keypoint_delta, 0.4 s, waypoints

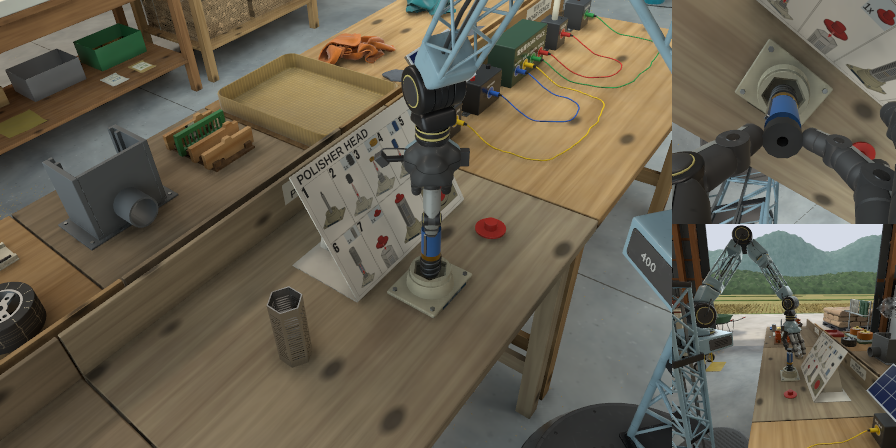R 119 736 875, 0 100 0, 12 0 99, 33, tips 0 -30 176, 30 95 176, 0 26 178, -30 96 175. Base. Camera 927, -6 64 76, 100 9 0

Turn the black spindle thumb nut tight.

R502501499476501531524500472t500508498i500499499m500489496r500498501 B500500500
